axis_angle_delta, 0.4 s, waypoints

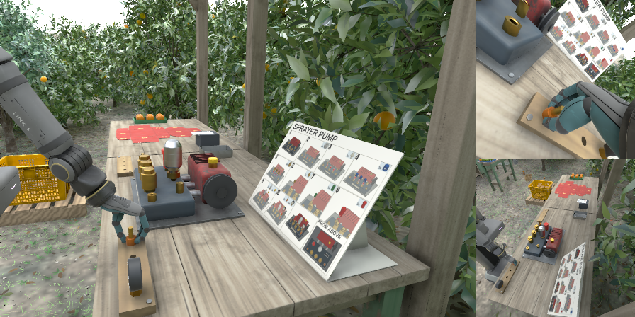R 467 -169 33, 0 0 -100, 98 -18 0, 16, tips 13 24 104, 20 53 105, 5 52 105. Base. Camera 456 -864 412, 35 90 -27, 93 -36 3

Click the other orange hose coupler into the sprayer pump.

position: 1.1 2.2 5.7; rotation: 0.03 -0.15 0.99 0.2; gripper: 0.1; thumb: 0.1 1.4 -0.4; index: -0.1 -0.6 -0.2; middle: 0.0 -0.7 -0.3
base: 0.0 0.0 0.0
